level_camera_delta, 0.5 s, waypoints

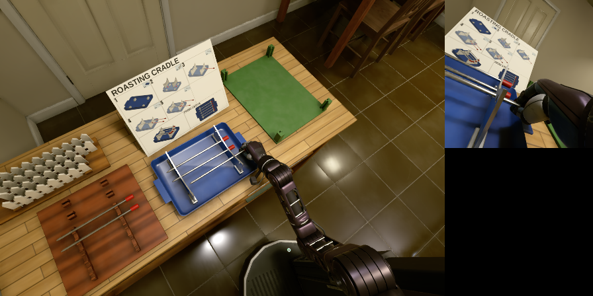R 131 854 381, -38 86 34, -29 -46 84, 0, tips 14 41 101, 19 41 104, 7 41 105, -8 37 47, -18 35 42. Base. Camera 1695, 6 91 42, 100 -6 0

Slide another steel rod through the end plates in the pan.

R496500497500500500500t506529480i495482490m498492496r500501500l500500500 B500500500
